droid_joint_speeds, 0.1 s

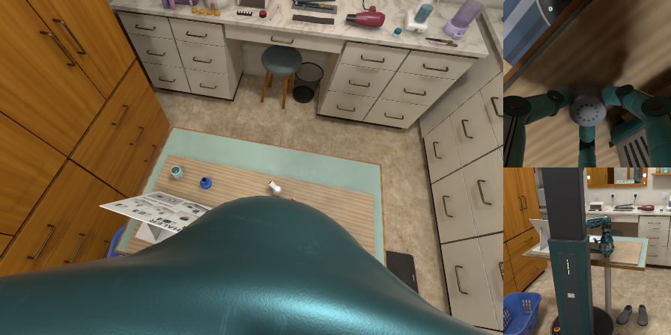R joints 49 -13 102 -37 -106 -68, 156 -183 41, 0 0 -100, 97 25 0, 36, tips 0 -26 153, 23 13 153, -23 13 153. Torso joints 813. Base. Head 9 63. Camera 92 10 894, 45 7 -89, 15 -99 0

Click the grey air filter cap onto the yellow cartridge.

[0.00, 0.00, 0.00, 0.00, 0.00, 0.00, 0.88, 0.000, 0.093, -0.049, -0.105, -0.063, -0.078, 0.095, -0.053, -0.069, 0.000, 0.000, 0.000, 0.00, 0.00, 0.00]
